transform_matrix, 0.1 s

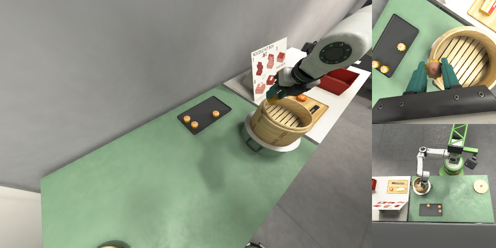R 718 -296 275, 35 -22 -91, -54 -84 0, 31. Base. Head -24 52. Camera 511 164 577, 56 -25 -79, -41 -91 0
matrix: 0.769 -0.535 0.349 0.718 -0.488 -0.845 -0.220 -0.296 0.413 -0.001 -0.911 0.275; gripper: 0.031
base: 0.000 0.000 0.000
head: -0.417 0.909

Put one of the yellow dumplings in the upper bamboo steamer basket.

matrix: 0.775 -0.530 0.345 0.670 -0.485 -0.848 -0.215 -0.316 0.406 -0.001 -0.914 0.275; gripper: 0.030
head: -0.415 0.910
